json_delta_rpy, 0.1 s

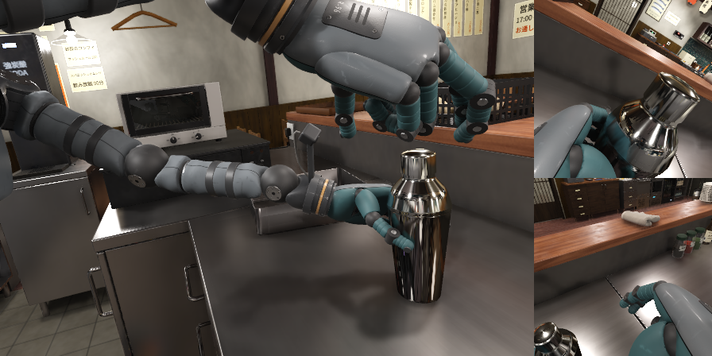R 650 -116 268, 31 53 -79, 86 -51 0, 85, tips 15 -4 125, 24 97 126, 7 97 125, -10 40 66, -22 39 60. L 721 2 96, 50 -76 -41, -84 -55 0, 64, tips 15 -9 124, 21 -87 125, 4 -88 125, -13 -87 121, -28 -84 109. Camera 533 -424 316, -4 96 -26, 99 0 -12

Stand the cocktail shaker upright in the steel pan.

{"left": {"grip": 0.51}}
